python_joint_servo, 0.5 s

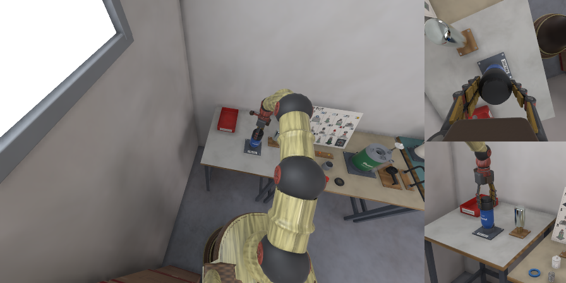R joints 10 50 26 60 0 43 110, 739 -130 958, 0 0 -100, -86 51 0, 73. Torso joints 424. Camera 54 190 1903, 55 0 -84, 0 -100 0
arm.servo_j([0.183, 0.876, 0.455, 1.050, -0.003, 0.757, 1.925])
arm.gripper.move(0.073)
torso.move(0.424)

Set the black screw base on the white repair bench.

arm.servo_j([0.184, 0.875, 0.452, 1.048, -0.005, 0.764, 0.878])
arm.gripper.move(0.060)
